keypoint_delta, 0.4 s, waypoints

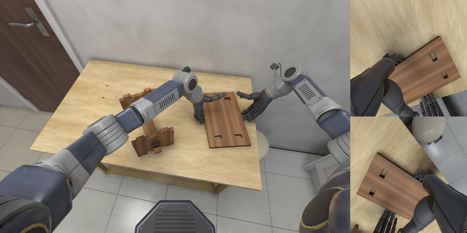R 278 610 453, -92 39 0, 39 92 0, 96, tips 15 -36 107, 21 130 107, 4 131 107, -12 131 104, -30 123 85. L 174 611 447, 91 40 11, 40 -92 5, 96, tips 15 36 106, 21 -130 107, 4 -131 107, -13 -131 104, -30 -123 86. Base. Head 0 57. Camera 690, 0 84 54, 100 0 0

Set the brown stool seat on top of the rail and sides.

R486483501500499497500499498t500501499i500500501m500498503r500500500l500502499 L505482499500499503500500502t500500500i500500500m500502503r500500500l499498498
